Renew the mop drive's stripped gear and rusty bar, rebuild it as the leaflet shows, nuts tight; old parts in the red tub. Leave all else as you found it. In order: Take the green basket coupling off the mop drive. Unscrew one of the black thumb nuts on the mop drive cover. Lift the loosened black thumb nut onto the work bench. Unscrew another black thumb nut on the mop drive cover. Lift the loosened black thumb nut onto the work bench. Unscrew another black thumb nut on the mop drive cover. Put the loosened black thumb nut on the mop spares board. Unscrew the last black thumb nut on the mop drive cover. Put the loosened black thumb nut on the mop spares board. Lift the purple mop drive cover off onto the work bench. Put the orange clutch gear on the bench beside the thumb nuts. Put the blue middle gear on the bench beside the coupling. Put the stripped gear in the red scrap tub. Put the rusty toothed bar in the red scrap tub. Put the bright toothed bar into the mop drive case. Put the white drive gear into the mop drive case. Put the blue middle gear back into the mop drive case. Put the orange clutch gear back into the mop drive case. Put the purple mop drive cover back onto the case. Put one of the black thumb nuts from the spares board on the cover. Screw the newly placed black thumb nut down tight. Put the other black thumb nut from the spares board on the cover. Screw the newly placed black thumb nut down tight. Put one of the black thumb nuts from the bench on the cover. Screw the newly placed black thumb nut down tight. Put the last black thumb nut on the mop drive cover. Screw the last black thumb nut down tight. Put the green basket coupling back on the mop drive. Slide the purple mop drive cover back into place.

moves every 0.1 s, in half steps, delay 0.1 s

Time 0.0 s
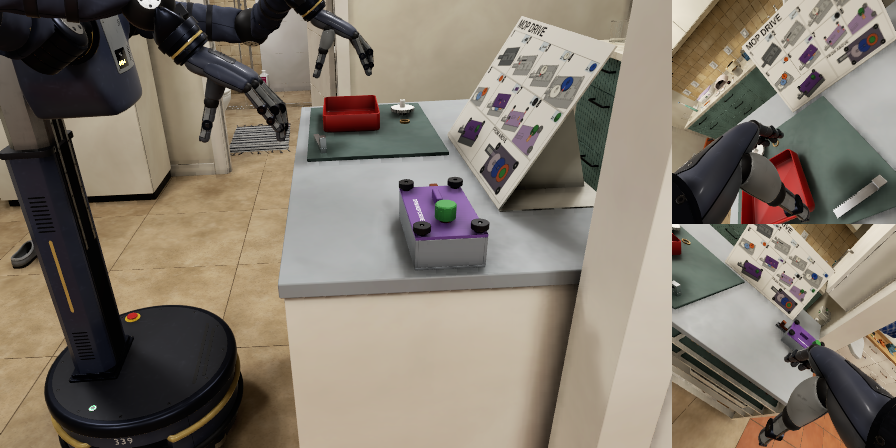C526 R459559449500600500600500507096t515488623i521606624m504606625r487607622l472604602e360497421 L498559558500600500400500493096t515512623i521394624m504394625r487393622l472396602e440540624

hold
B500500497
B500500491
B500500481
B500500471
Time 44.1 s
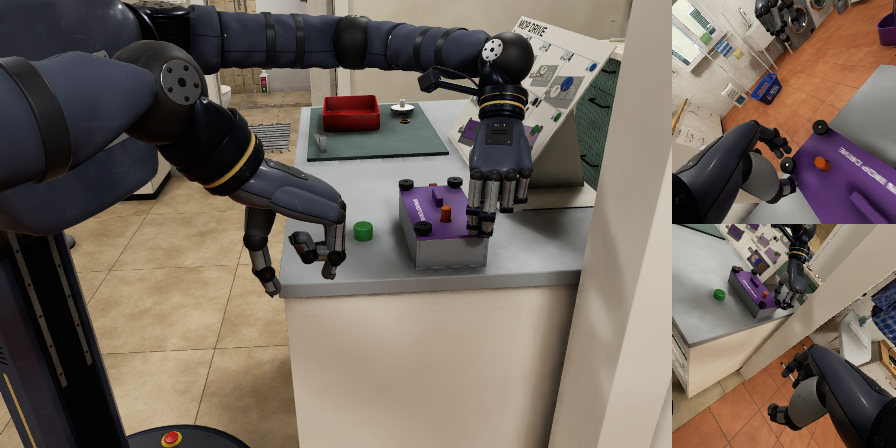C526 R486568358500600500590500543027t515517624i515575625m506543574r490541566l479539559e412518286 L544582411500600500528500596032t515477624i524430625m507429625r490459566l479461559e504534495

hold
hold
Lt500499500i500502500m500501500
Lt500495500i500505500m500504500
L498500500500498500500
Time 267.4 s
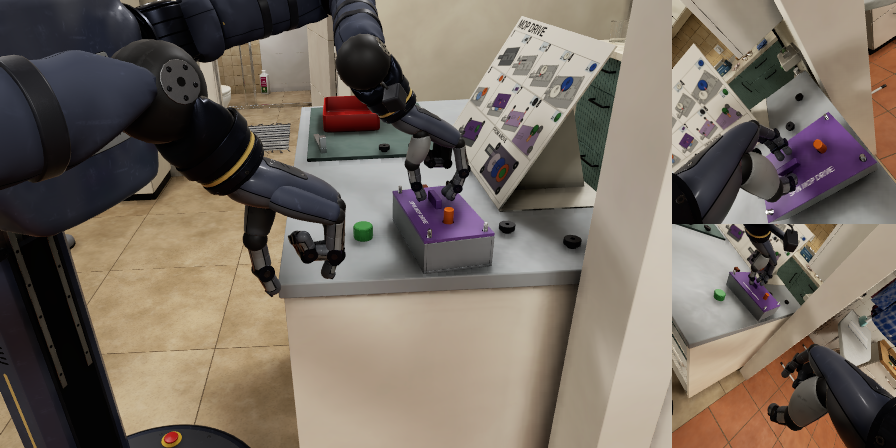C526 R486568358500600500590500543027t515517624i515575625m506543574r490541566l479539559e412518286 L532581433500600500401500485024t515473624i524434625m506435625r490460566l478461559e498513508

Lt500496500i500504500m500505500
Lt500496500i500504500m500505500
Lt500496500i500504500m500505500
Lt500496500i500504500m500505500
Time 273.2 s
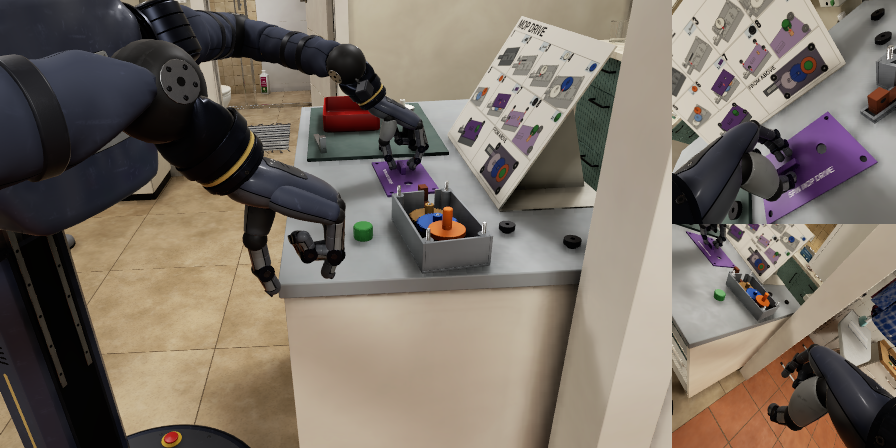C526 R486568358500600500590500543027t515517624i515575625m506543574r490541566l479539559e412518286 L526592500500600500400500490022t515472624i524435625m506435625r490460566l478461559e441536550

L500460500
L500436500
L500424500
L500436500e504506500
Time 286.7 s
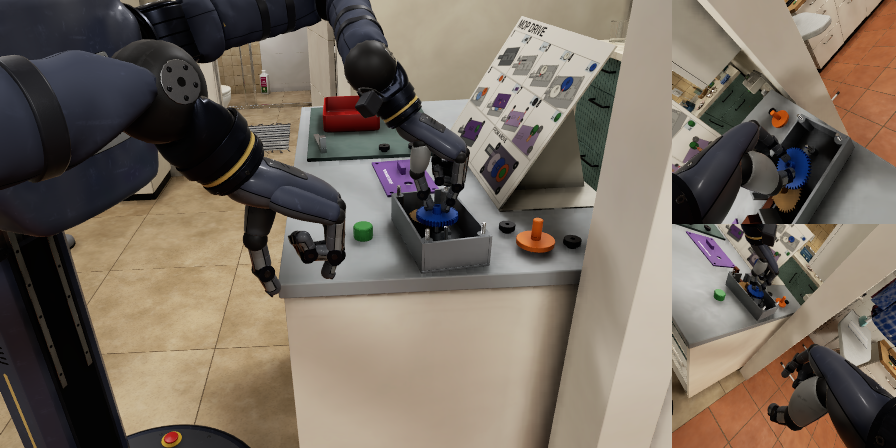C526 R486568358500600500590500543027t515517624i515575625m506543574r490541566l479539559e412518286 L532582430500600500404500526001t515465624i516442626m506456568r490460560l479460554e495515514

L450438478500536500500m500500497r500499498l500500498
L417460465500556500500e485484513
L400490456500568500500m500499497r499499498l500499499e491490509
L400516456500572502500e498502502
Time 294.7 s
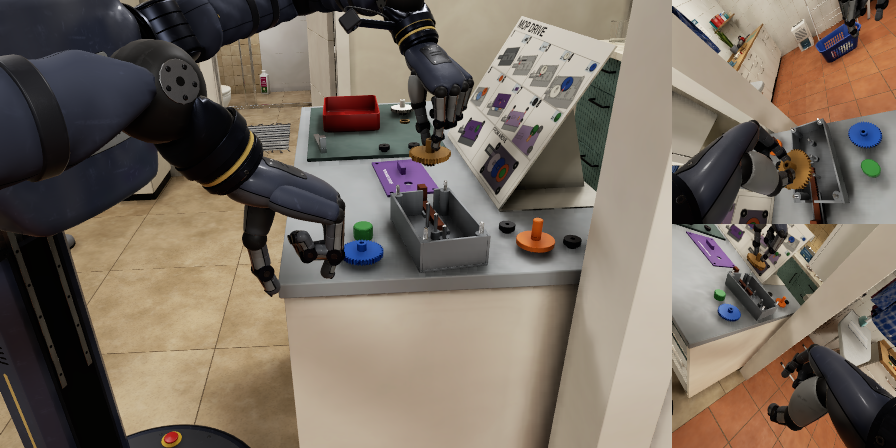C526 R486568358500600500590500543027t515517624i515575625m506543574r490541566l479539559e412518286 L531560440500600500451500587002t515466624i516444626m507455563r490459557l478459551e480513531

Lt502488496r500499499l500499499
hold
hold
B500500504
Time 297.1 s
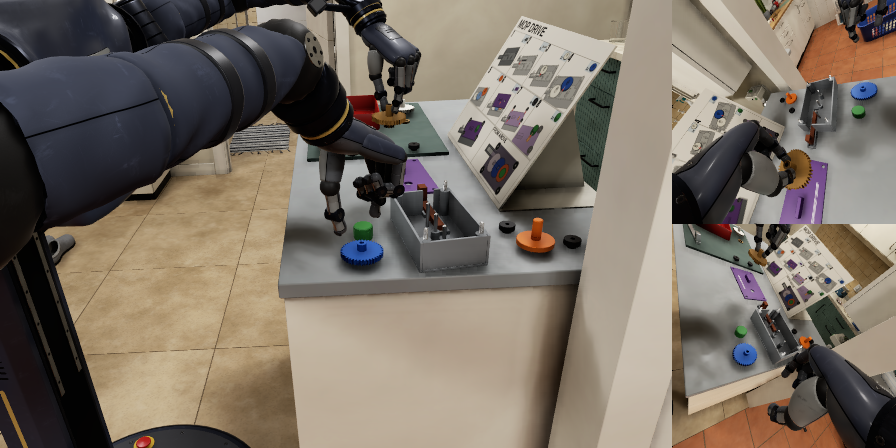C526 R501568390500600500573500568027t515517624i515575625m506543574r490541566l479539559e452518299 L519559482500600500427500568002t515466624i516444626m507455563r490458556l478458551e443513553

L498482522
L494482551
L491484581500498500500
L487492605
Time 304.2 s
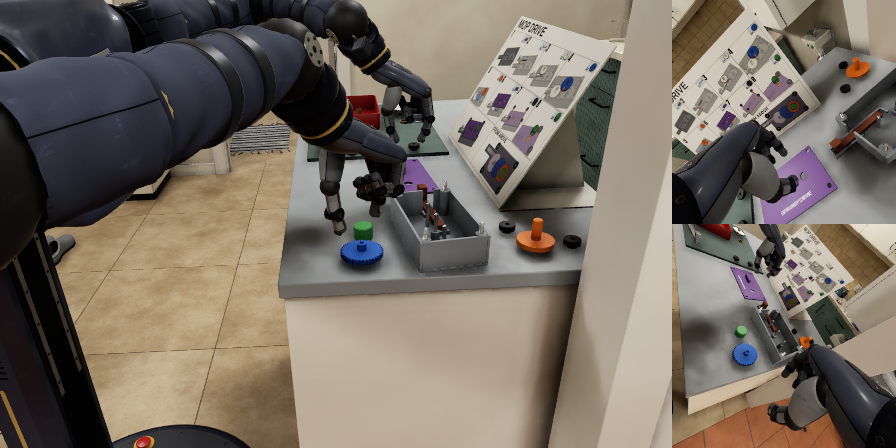C526 R501568390500600500573500568027t515517624i515575625m506543574r490541566l479539559e452518299 L528574474500600500400500494018t515476624i515430625m506456574r490460566l479461560e464519540

L512538431498488500500e561504439
L505540467498492498500
L501530492
L500518498500500500500
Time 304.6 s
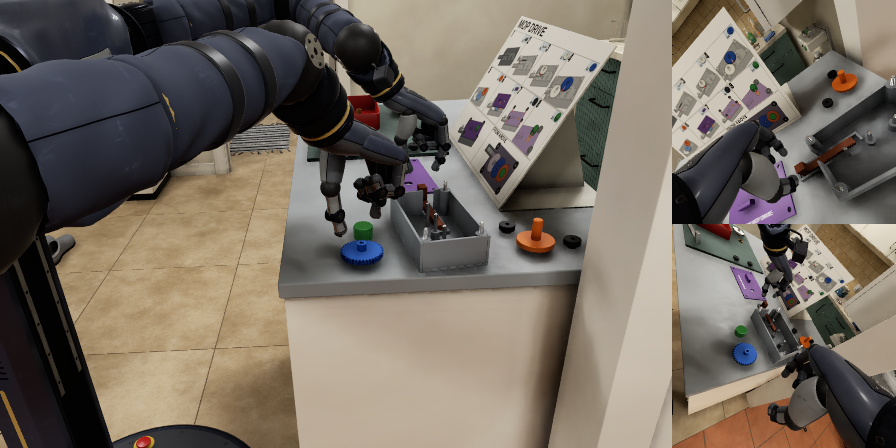C526 R501568390500600500573500568027t515517624i515575625m506543574r490541566l479539559e452518299 L531582461500600500401500486018t515476624i515430625m506456574r490460566l479461560e473520532

L500510500
L500506500
L498504500
hold
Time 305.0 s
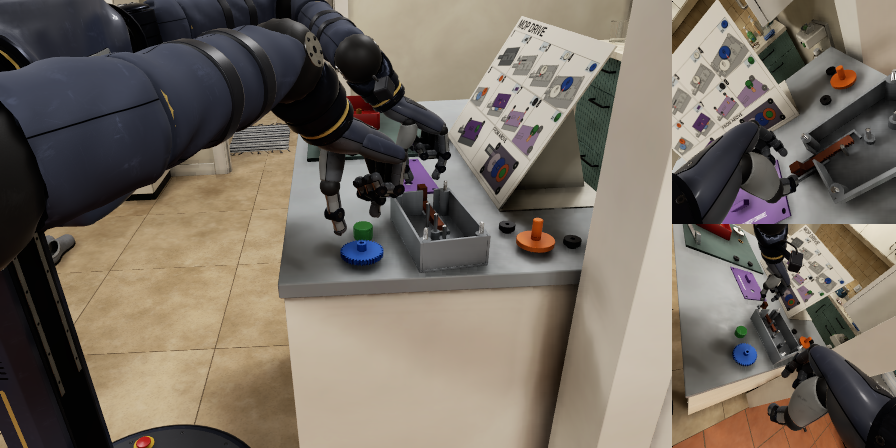C526 R501568390500600500573500568027t515517624i515575625m506543574r490541566l479539559e452518299 L531584461500600500401500486018t515476624i515430626m506456574r490460566l479461560e474521531

hold
L500500500
hold
hold
L500510500t500495500i500506500
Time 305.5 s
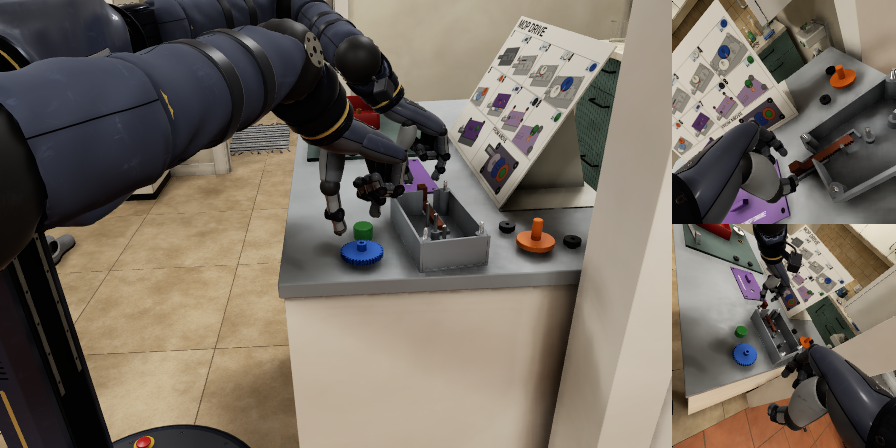C526 R501568390500600500573500568027t515517624i515575625m506543574r490541566l479539559e452518299 L531584461500600500401500486018t515476624i515430625m506456574r490460566l479461560e474521531

L500520500
L502522500t500495500i500506500
L502518500t500495500i501506500
L500512500i501506500
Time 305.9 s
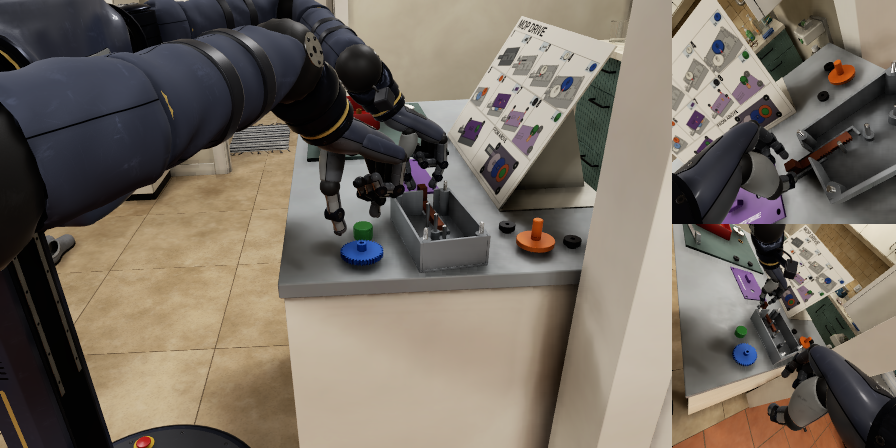C526 R501568390500600500573500568027t515517624i515575625m506543574r490541566l479539559e452518299 L531589461500600500401500486009t515471624i515437626m506456574r490460566l479461560e474524531

L498506500t500496500i501506500
L500502500t499496500i500506500
Lt500495500i500502500
Lt500495499i501507498
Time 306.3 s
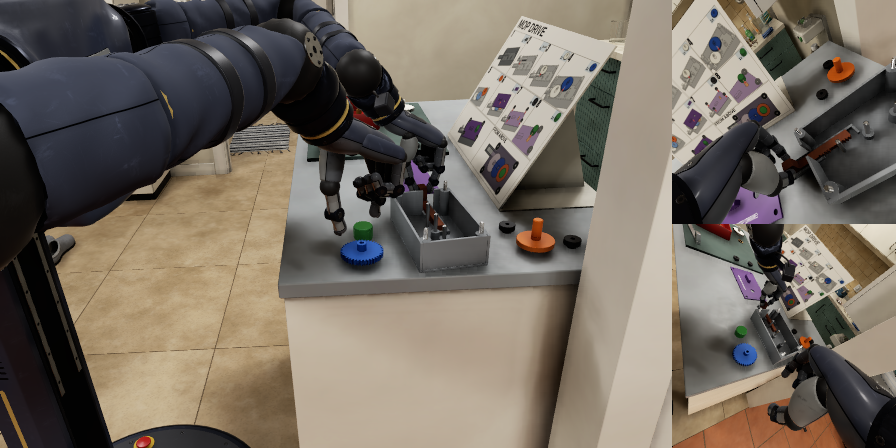C526 R501568390500600500573500568027t515517624i515575625m506543574r490541566l479539559e452518299 L531589461500600500401500486004t515467625i516442626m506456574r490460566l479461560e474524531

Lt502482493i503519492m500500498r500500497l500499498
Lt504470486i506530484m500500497l501500497
Lt504467483i507533481m500500497r500500497
Lt504467484i507533482m500500497r500500497l501500497
L498494500m500500497r500500497
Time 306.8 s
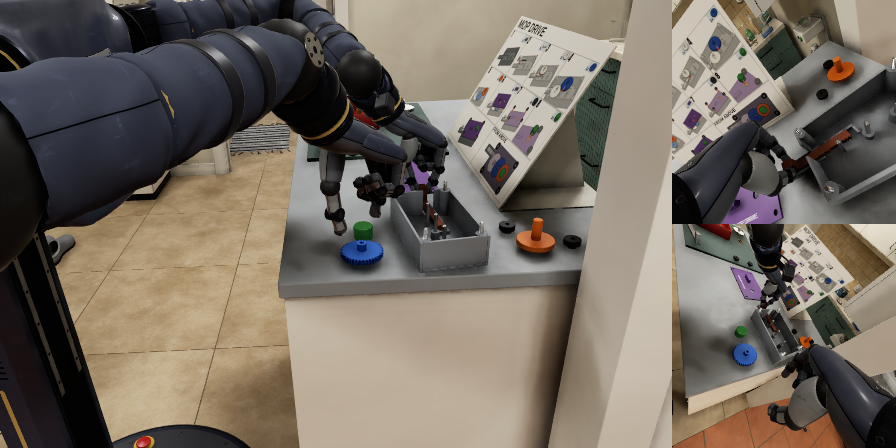C526 R501568390500600500573500568027t515517624i515575625m506543574r490541566l479539559e452518299 L531590461500600500401500486000t515465624i516443625m506456571r490460563l479461557e474524531

L498488500m500500497r500500497l500500498
L500478500m500500497r500500497l500500498
L500466500
L500436500m500500497r500499497l500499498e493466507
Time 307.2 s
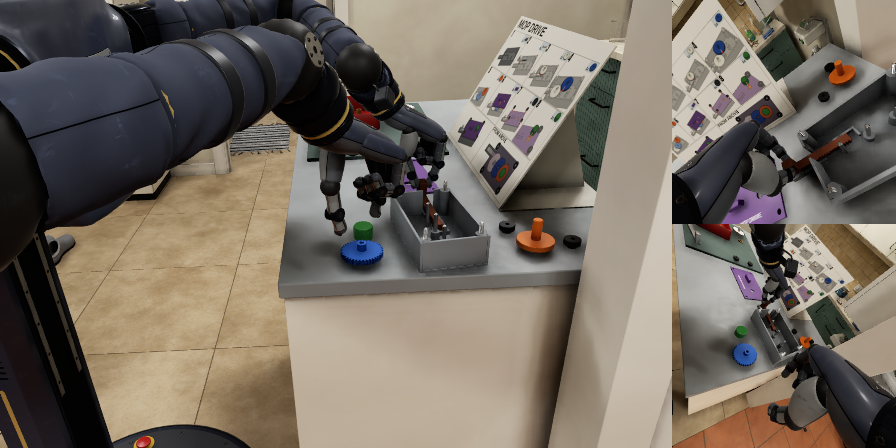C526 R501568390500600500573500568027t515517624i515575625m506543574r490541566l479539559e452518299 L531585461500600500401500486000t515465624i516443625m506456567r490460559l479461554e474522531

L499412506e489454507
L487414541500502500500e461464537
L477434580498502500500m500500497r499499498l500499499e431486566
L473464609496502500500e410502578
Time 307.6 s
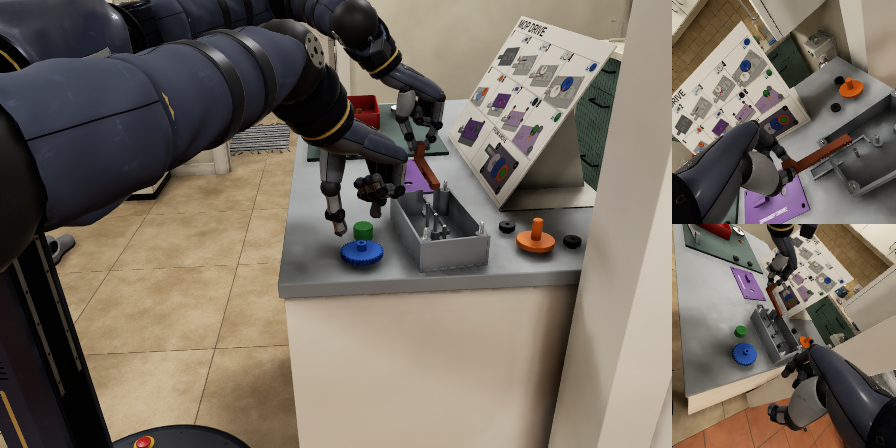C526 R502568390500600500573500568027t515517624i515575625m506543574r490541566l479539559e452518299 L529568470500600500401500487000t515465624i516443625m507456565r490459557l479460552e465515539

L470488621498504500500
L470498621498504500500m500499499r500498499l500499499
L470498619498504500500
L470498619498504500500
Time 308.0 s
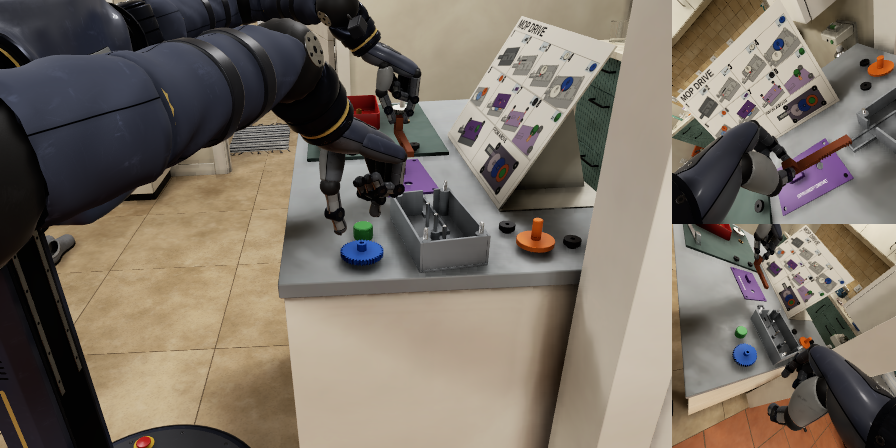C526 R501568390500600500573500568027t515517624i515575625m506543574r490541566l479539559e452518299 L523567494500600498401500489001t515465624i516443625m507455563r490458556l478459551e448519552

L468498619496504500500
L468500621496504500500
L470500623496504500500
L470500621498504500500
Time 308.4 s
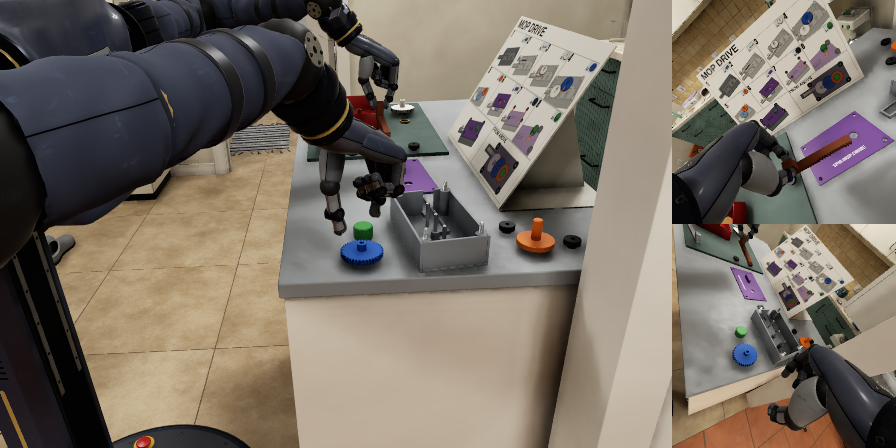C526 R501568390500600500573500568027t515517624i515575625m506543574r490541566l479539559e452518299 L515567524500600495400500493001t515465624i516443625m507455562r490457556l478458551e419526560

L470498619498504500500e430522500
L470498621498504500500e442524499
L470500621498504500500
L468500621498504500500
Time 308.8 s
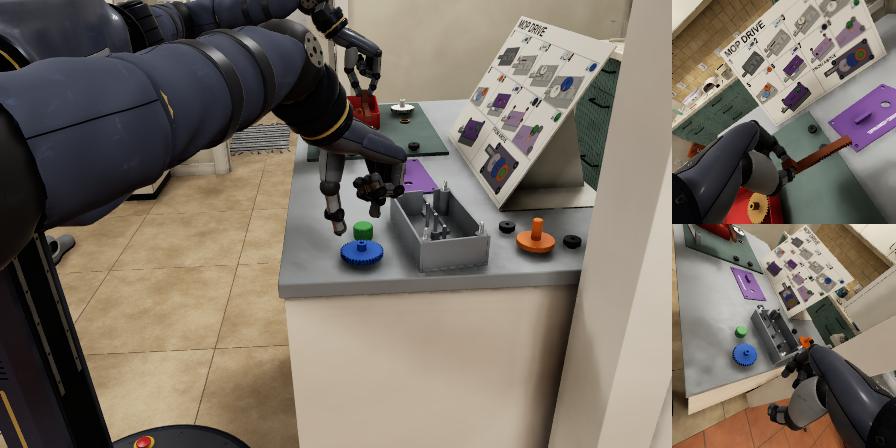C526 R501568390500600500573500568027t515517624i515575625m506543574r490541566l479539559e452518299 L509567551500600493400500496001t515465624i516443625m507455562r490457556l478458551e406530561

L468500621498504500500
L470498619498504500500
L470498619498504500500
L470500621498504500500e516502501
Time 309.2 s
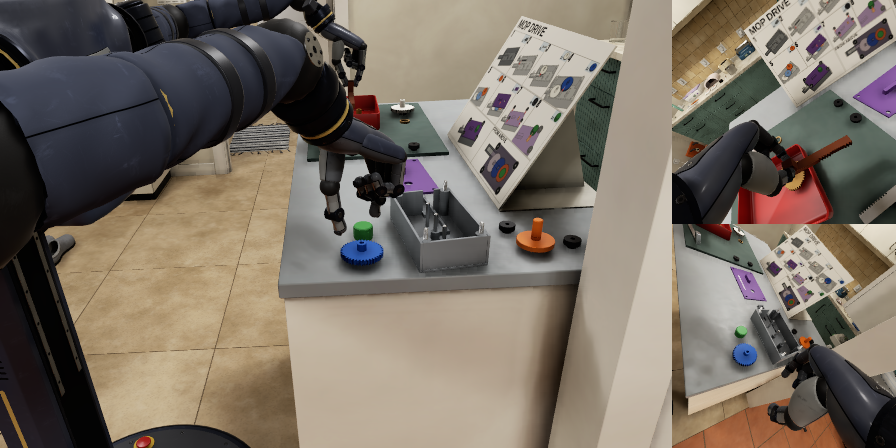C526 R501568390500600500573500568027t515517624i515575625m506543574r490541566l479539559e452518299 L502567577500600491400500498001t515465624i516443625m507455562r490457556l478458551e403531560

L470504619498504500500e528498502
L473514607e534490503
L477524588500502500500e538488501
L485530555
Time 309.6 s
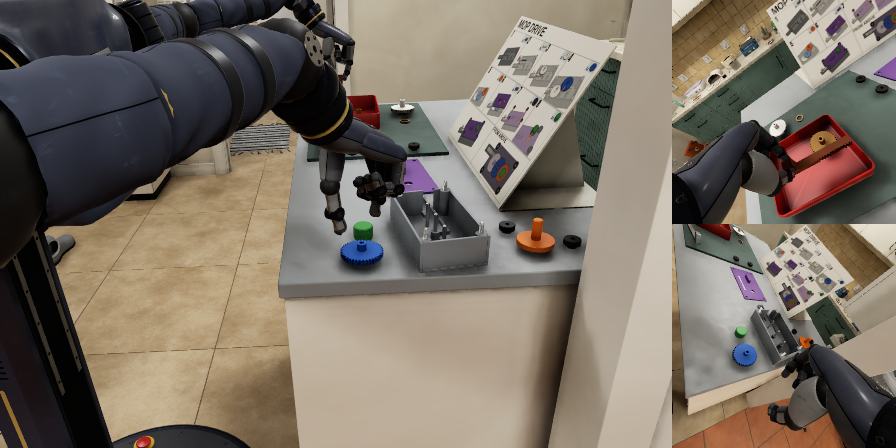C526 R501568390500600500573500568027t515517624i515575625m506543574r490541566l479539559e452518299 L496570601500599489400500501001t515465624i516443625m507455562r490457556l478458551e410529561

L494528527
L497520508
L498510500
L500504498
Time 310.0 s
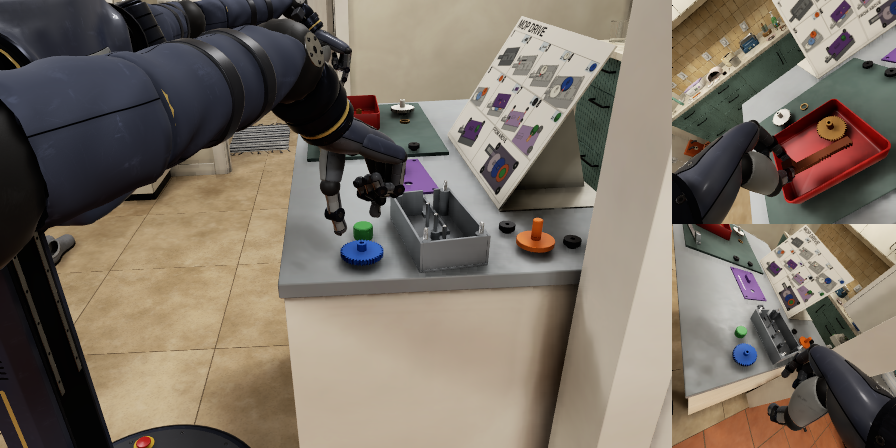C526 R501568390500600500573500568027t515517624i515575625m506543574r490541566l479539559e452518299 L495575604500599489400500501001t515465624i516443625m507455562r490457556l478458551e412529561

hold
L500500500
hold
L500500500
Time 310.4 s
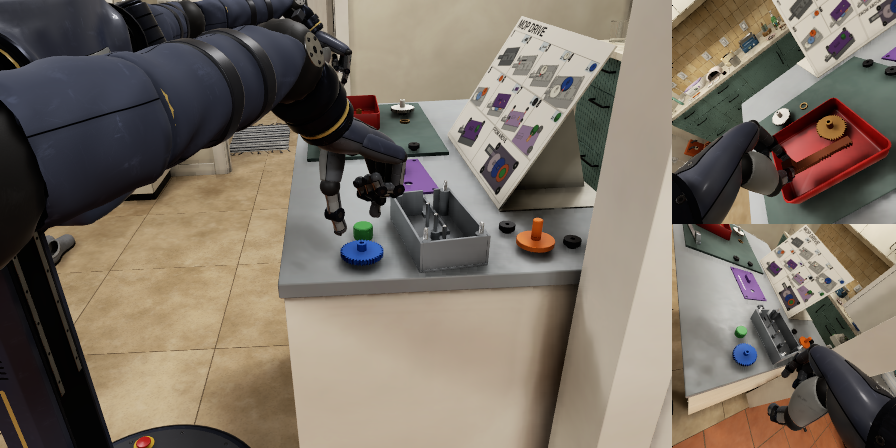C526 R501568390500600500573500568027t515517624i515575625m506543574r490541566l479539559e452518299 L495575604500599489400500501001t515465624i516443625m507455562r490457556l478458551e412529561

L500514500
L502530502
L502540502500498500500
L502544500
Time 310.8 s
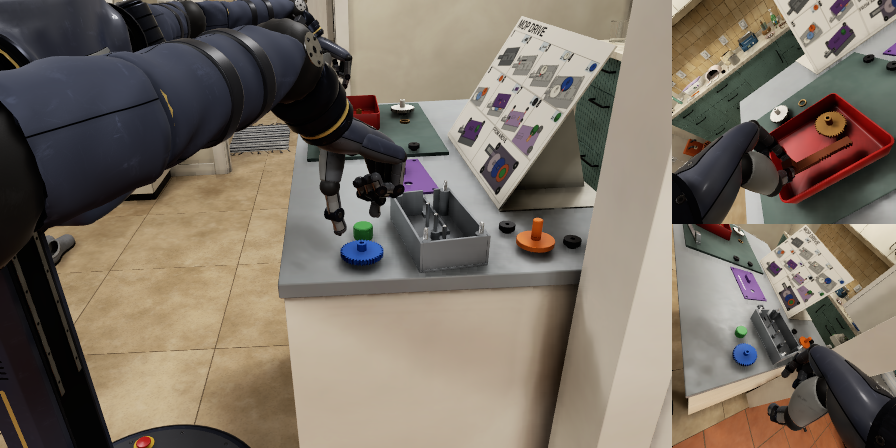C526 R501568390500600500573500568027t515517624i515575625m506543574r490541566l479539559e452518299 L495581605500599489400500500001t515465624i516443625m507455562r490457556l478458551e413529561

L500536498
L500522498
L500510500
L500504500
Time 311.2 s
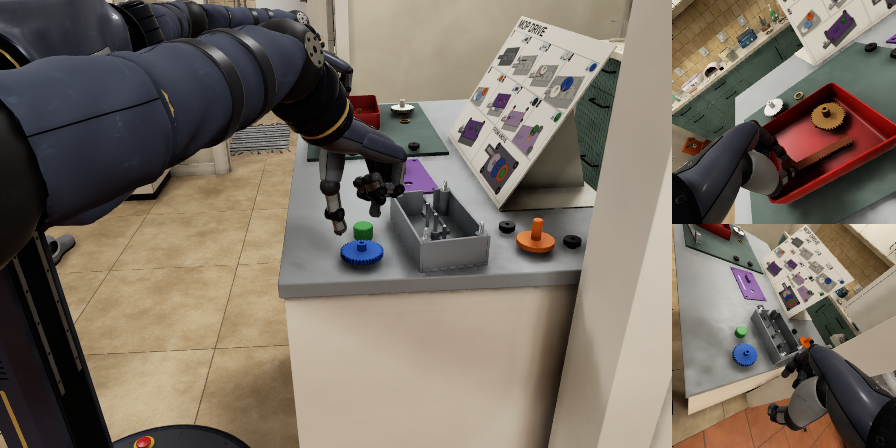C526 R501568390500600500573500568027t515517624i515575625m506543574r490541566l479539559e452518299 L495587605500599490400500500001t515465624i516443625m507455562r490457556l478458551e413529561

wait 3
L498502500t504475490i505526488
Lt501491497i501509497
Lt500501500i500499500
Lt500502500i500498500
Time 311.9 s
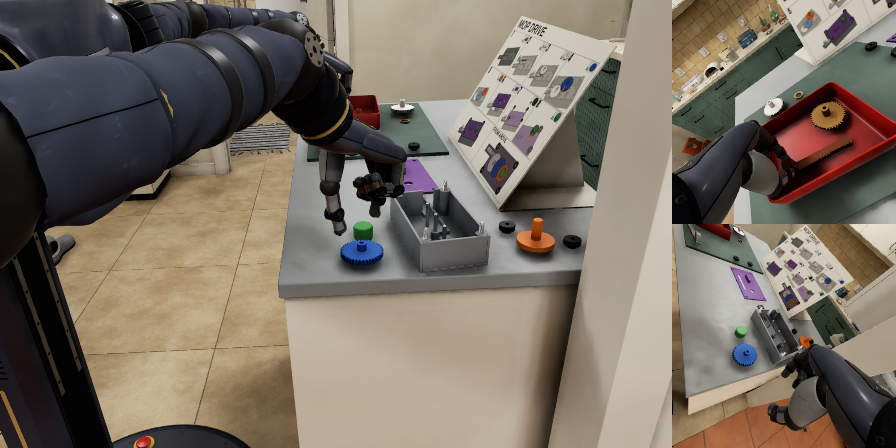C526 R501568390500600500573500568027t515517624i515575625m506543574r490541566l479539559e452518299 L495587605500599490400500500002t515466624i516443626m507455562r490457556l478458551e413529561

Lt500503500i500497500
L500500500t500504500i499496500
Lt500510500i499488499m500501505r500502504l500502504
Lt500508500i499490499m500501504l500501503
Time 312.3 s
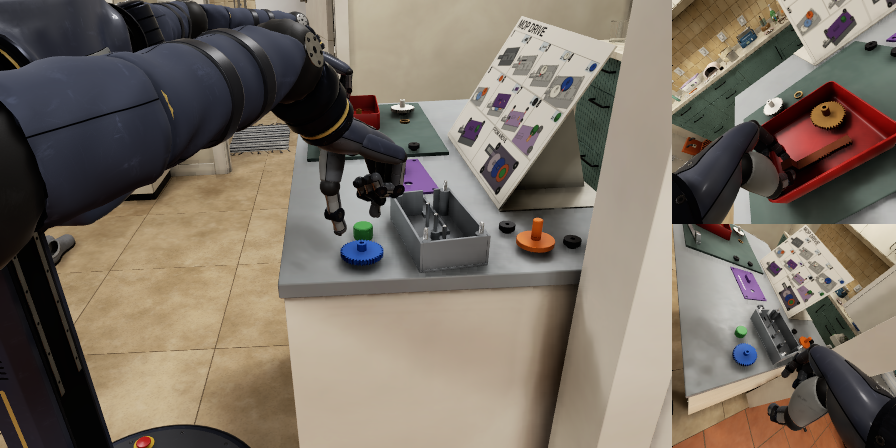C526 R501568390500600500573500568027t515517624i515575625m506543574r490541566l479539559e452518299 L495588605500599489400500500008t514470624i515439626m507455563r490457556l478458551e413529561

Lt501505500i500494500m500501508r500502507l501502506
Lm500500504r500500504l501500503
Lm500501506r500500504l500500503
Lr500500502l500500502
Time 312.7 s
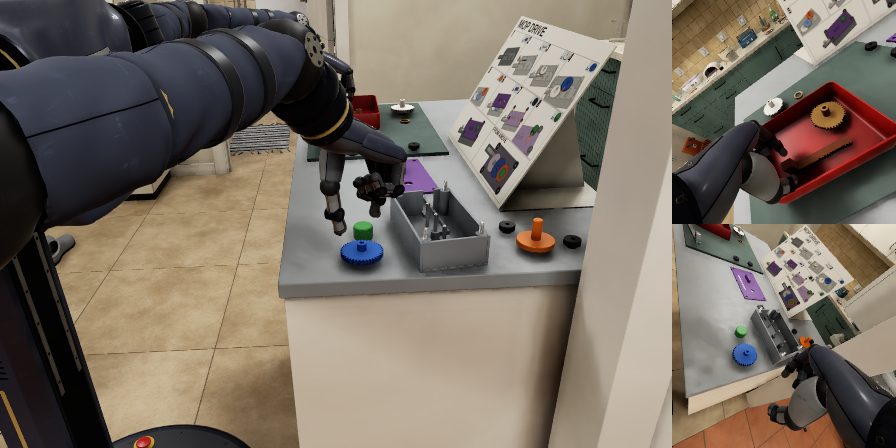C526 R501568390500600500573500568027t515517624i515575625m506543574r490541566l479539559e452518299 L495588605500599489400500500018t515476624i515430625m507456570r490459562l479460556e413529561

Lr500500502
Lt500501501m499500502r500500502
L500498500l501500501
L500494500r500501501
L500488500r500501501
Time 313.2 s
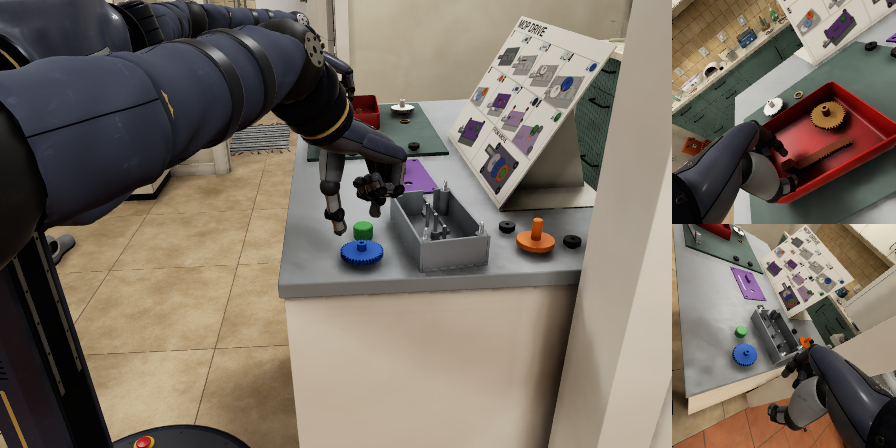C526 R501568390500600500573500568027t515517624i515575625m506543574r490541566l479539559e452518299 L495587605500599489400500500018t515476625i515430626m506457574r490459565l479460559e413529561

L500476498l500501501
L499464494500496500500
L496454472500482500500
L492448449502466500500
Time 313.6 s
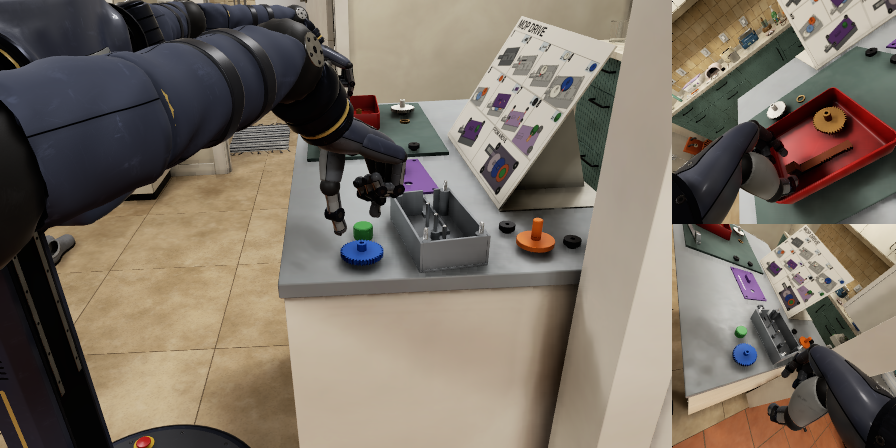C526 R501568390500600500573500568027t515517624i515575625m506543574r490541566l479539559e452518299 L495582604500599489400500499018t515477625i515430626m506457574r490460566l479461560e412529561

L488456433502456502500e419518491
L487474419502448502500e427514488
L489488413502442502500e441502489
L489498413502440502500e461498491
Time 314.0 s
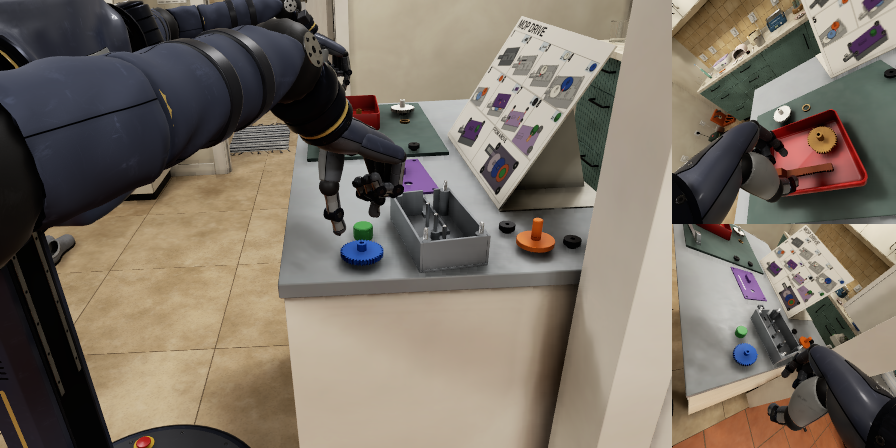C526 R501568390500600500573500568027t515517624i515575625m506543574r490541566l479539559e452518299 L493574590502600492405500467018t515477625i515430626m506457574r490460566l479461560e395532559

L491500414502440502500e484504495
L491500412502436502500e508500501
L490500406502428504500e537488511
L489500399501424506500e571484514
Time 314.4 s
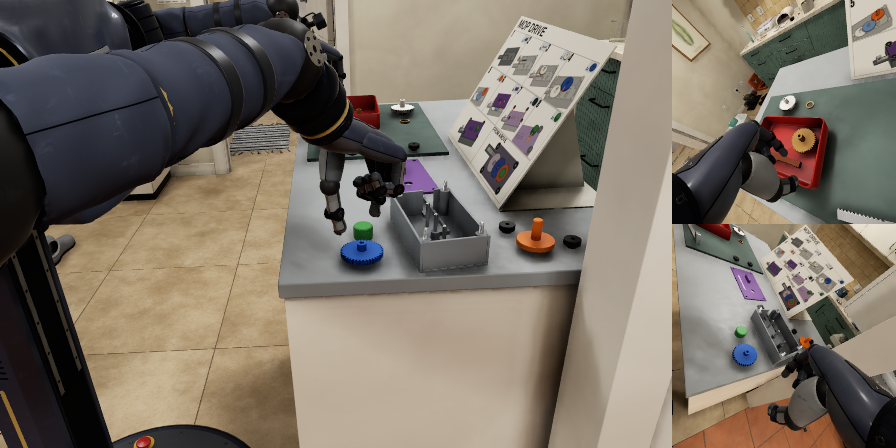C526 R501568390500600500573500568027t515517624i515575625m506543574r490541566l479539559e452518299 L490573569505600496436500423018t515477625i515430626m506457574r490460566l479461560e393531559

L489502391501420506500
L489502391501422506500
L486516401499434508500
L489524411499446508500
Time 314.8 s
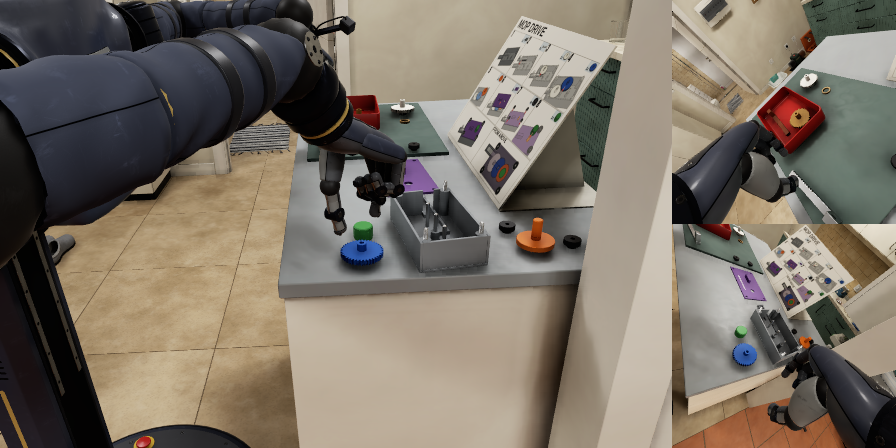C526 R501568390500600500573500568027t515517624i515575625m506543574r490541566l479539559e452518299 L487574546504600499488500401018t515477625i515430626m506457574r490460566l479461560e415527561

L490530433501460506500
Re498500500 L493534460501472506500e557488491
L497532482498484504500
L499520494498492502500
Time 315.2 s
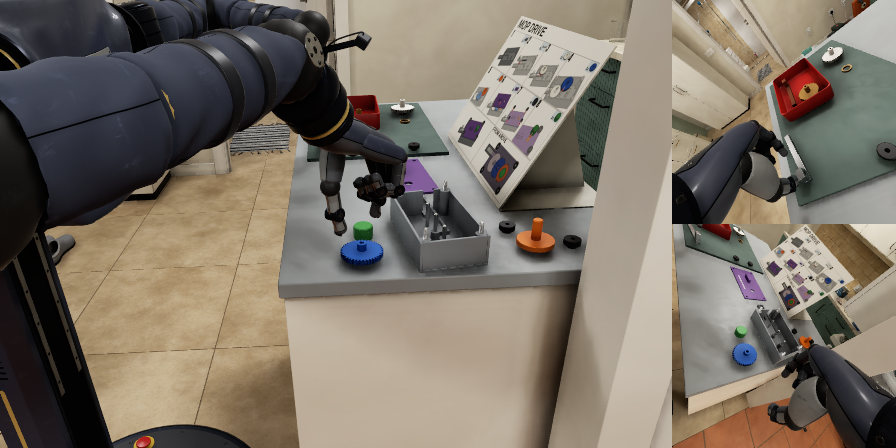C526 R501568390500600500573500568027t515517624i515575625m506543574r490541566l479539559e452518299 L485580534501600501516501401018t515477625i515430626m506457574r490460566l479461560e429525559

L498514498
hold
L500504500
hold
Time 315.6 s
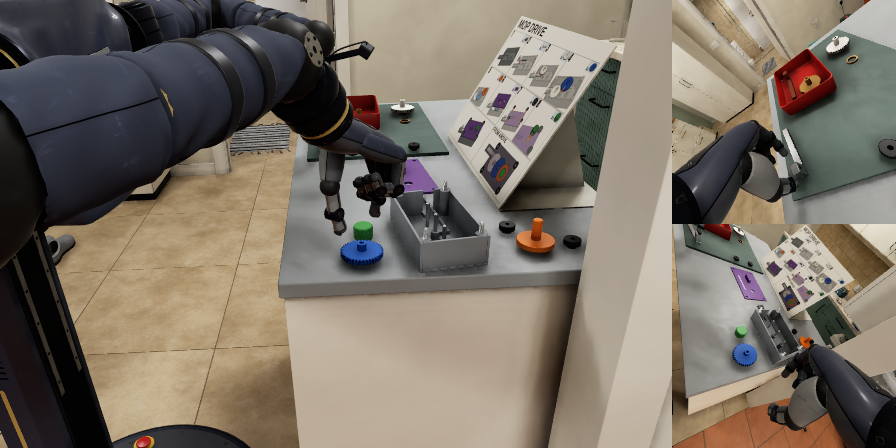C526 R501568390500600500573500568027t515517624i515575625m506543574r490541566l479539559e452518299 L485583533500600500518500402018t515477625i515430626m506457574r490460566l479461560e429525559

hold
hold
hold
L502510496t500493500i500506500
L503520494
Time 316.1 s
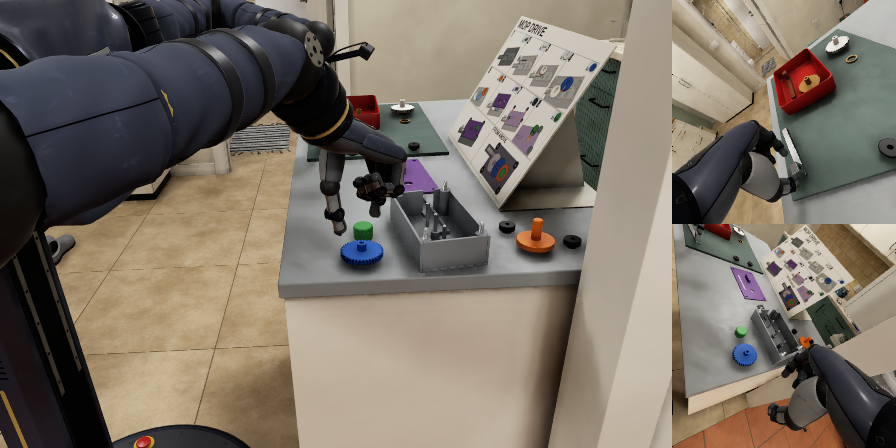C526 R501568390500600500573500568027t515517624i515575625m506543574r490541566l479539559e452518299 L485584533500600500518500402017t515476625i515431626m506457574r490460566l479461560e430525558

L504522496t500493500i500506500
L502518498t500494500i500506500
L500512500t500494500i500506500
L498506500t500494499i500502499
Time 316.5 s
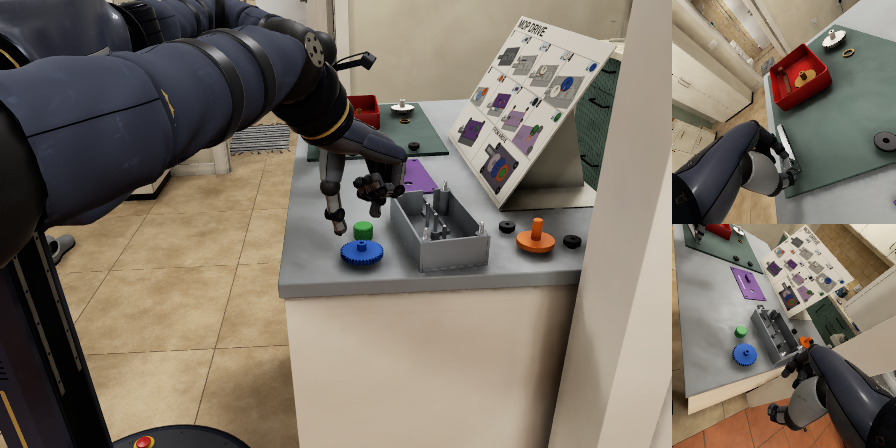C526 R501568390500600500573500568027t515517624i515575625m506543574r490541566l479539559e452518299 L486588532500600500518500402006t515468625i515438626m506457574r490460566l479461560e431525558

L498504500t500492497i501508497
Lt502479492i504521492m500500498r500500497l500499498
Lt503469485i506532485m501500497l501500497
Lt504466484i506535483r500500497l501499497
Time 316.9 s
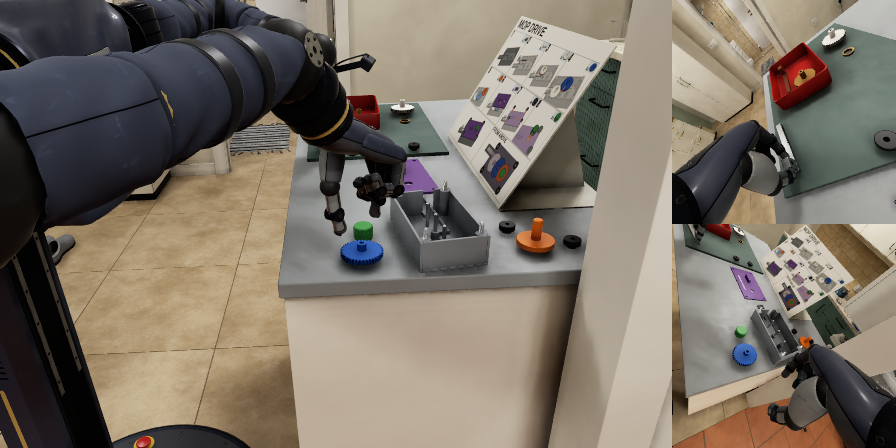C526 R501568390500600500573500568027t515517624i515575625m506543574r490541566l479539559e452518299 L486588532500600500518500402003t515466624i517439625m506457573r490460564l479461558e431525558

Lm500500497r500500497l501499497
Lm500500497r500500497
L500500500i506533483m500500497r500500497l500500498
L500496500t505466483m500500497r500500497l500500498
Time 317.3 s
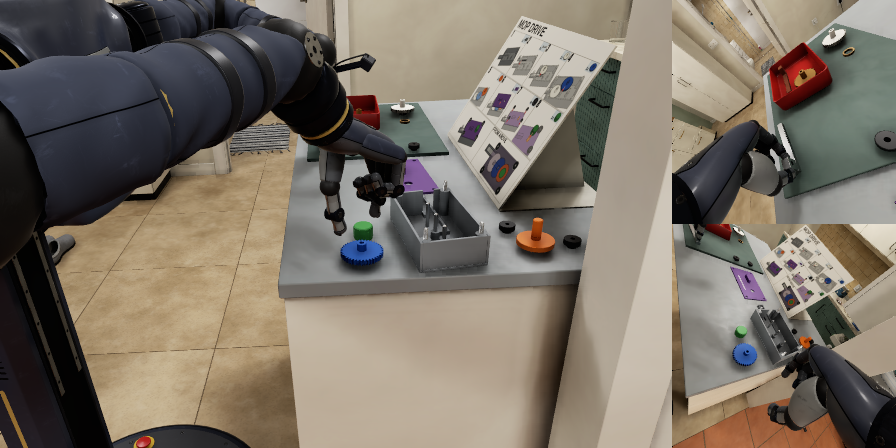C526 R501568390500600500573500568027t515517624i515575625m506543574r490541566l479539559e452518299 L486588532500600500518500402003t515466624i516440626m506457570r490460561l479460555e431525558

L500490500
L500480500m500500497r500499497l500499498
L500470498500502500500
L502458496500508500500t505467484m500500497l500499498
